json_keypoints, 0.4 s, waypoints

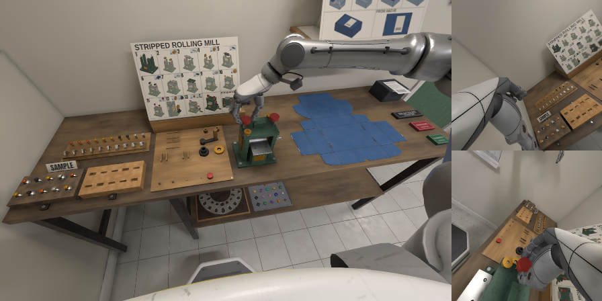R 570 -153 199, 0 -2 -100, 7 100 -2, 26, tips 15 30 134, 26 72 135, 7 72 135, -11 45 62. L 434 516 446, 0 0 -100, -100 0 0, 104, tips 9 10 133, 25 -112 135, 6 -113 135, -11 -113 131. Base. Head -9 51. Camera 128 -11 600, 61 -10 -78, -16 -99 0
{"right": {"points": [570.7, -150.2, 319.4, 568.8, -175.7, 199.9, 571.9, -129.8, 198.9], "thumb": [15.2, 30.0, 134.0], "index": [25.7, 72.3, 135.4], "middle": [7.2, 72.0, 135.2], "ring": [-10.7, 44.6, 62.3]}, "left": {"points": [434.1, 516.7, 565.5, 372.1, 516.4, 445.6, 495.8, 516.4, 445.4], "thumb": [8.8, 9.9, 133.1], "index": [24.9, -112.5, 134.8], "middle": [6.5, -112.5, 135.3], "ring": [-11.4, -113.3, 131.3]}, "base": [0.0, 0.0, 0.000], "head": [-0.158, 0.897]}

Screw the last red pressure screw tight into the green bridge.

{"right": {"points": [569.4, -150.5, 319.7, 557.6, -162.3, 199.7, 581.2, -140.4, 199.6], "thumb": [17.2, 52.2, 127.4], "index": [24.0, 62.0, 132.9], "middle": [6.5, 61.7, 131.2], "ring": [-10.7, 46.3, 60.5]}, "left": {"points": [435.2, 517.4, 565.0, 373.3, 517.2, 445.1, 497.0, 517.3, 444.9]}, "base": [0.0, 0.1, 0.000], "head": [-0.152, 0.894]}
